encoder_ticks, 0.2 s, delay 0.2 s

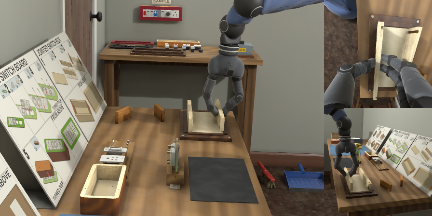R joints 9 129 6 131 -70 34 130, 479 -497 65, 8 -2 -100, 99 13 8, 6, tips 0 -15 175, 15 13 178, -15 13 178. Torso joints 323. Base. Camera 429 1156 503, 14 -96 -26, -99 -15 3
2146,3512,2114,3543,1255,2430,3532,6,0,-15,175,15,13,178,-15,13,178,323,0,0,2048

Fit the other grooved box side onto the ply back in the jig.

2141,3506,2111,3548,1258,2419,3536,0,0,8,163,15,-7,168,-15,-8,168,323,0,0,2048
